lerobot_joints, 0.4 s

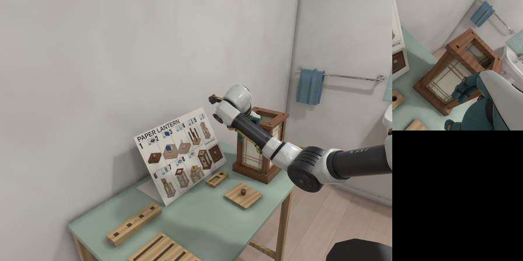R joints 41 27 73 -17 -104 67, 501 -544 252, 0 -2 -100, 1 -100 2, 36, tips 15 21 124, 24 72 126, 6 72 125, -10 40 66, -21 39 60. Torso joints 420. Base. Camera 169 326 714, 48 -77 -43, -85 -52 -4
{"j1.pos": 40.9, "j2.pos": 27.2, "j3.pos": 72.9, "j4.pos": -16.8, "j5.pos": -104.0, "j6.pos": 67.4, "grip.pos": 38, "thumb_x.pos": 15.2, "thumb_y.pos": 21.2, "thumb_z.pos": 124.5, "index_x.pos": 23.8, "index_y.pos": 72.3, "index_z.pos": 125.5, "middle_x.pos": 6.4, "middle_y.pos": 72.5, "middle_z.pos": 125.3, "ring_x.pos": -10.0, "ring_y.pos": 40.2, "ring_z.pos": 66.2, "little_x.pos": -21.3, "little_y.pos": 38.9, "little_z.pos": 59.6, "t1.pos": 419.7, "forward.pos": 0.0, "left.pos": 0.0, "turn_left.pos": 0.0}

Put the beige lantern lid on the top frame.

{"j1.pos": 26.9, "j2.pos": 24.9, "j3.pos": 77.9, "j4.pos": -13.7, "j5.pos": -94.8, "j6.pos": 70.4, "grip.pos": 38, "thumb_x.pos": 15.3, "thumb_y.pos": 21.0, "thumb_z.pos": 124.5, "index_x.pos": 23.7, "index_y.pos": 72.5, "index_z.pos": 125.6, "middle_x.pos": 6.4, "middle_y.pos": 72.6, "middle_z.pos": 125.2, "ring_x.pos": -10.0, "ring_y.pos": 39.6, "ring_z.pos": 65.7, "little_x.pos": -20.6, "little_y.pos": 38.9, "little_z.pos": 59.1, "t1.pos": 419.8, "forward.pos": 0.0, "left.pos": 0.0, "turn_left.pos": 0.0}
